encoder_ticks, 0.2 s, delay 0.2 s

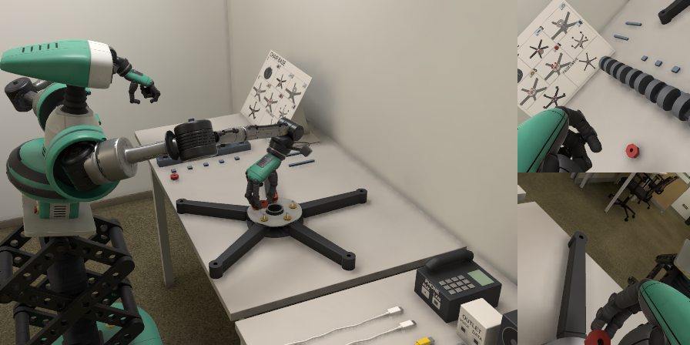R joints 121 27 -126 61 126 -113 -166, 538 -262 102, -2 -2 -100, -98 -21 2, 21, tips 15 28 124, 24 63 125, 6 64 125, -10 43 56, -22 42 51. L joints 111 123 -80 124 104 -70 -14, 356 462 182, 1 1 -100, -97 26 -1, 21, tips 17 -22 107, 17 -72 108, 7 -44 75, -9 -40 66, -22 -39 60. Torso joints 165. Base. Camera 16 -1617 954, 31 83 -46, 93 -37 -3
3429,2357,617,2739,3481,760,154,21,15,28,124,24,63,125,6,64,125,-10,43,56,-22,42,51,3315,3445,1138,3461,3229,1255,1894,21,17,-22,107,17,-72,108,7,-44,75,-9,-40,66,-22,-39,60,165,0,0,2048

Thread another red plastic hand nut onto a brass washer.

3400,2353,623,2725,3469,782,147,6,18,49,117,22,53,121,6,54,121,-11,42,56,-21,41,51,3315,3446,1139,3461,3229,1255,1894,21,16,-22,107,17,-71,108,6,-44,75,-10,-40,65,-21,-39,59,165,0,0,2048
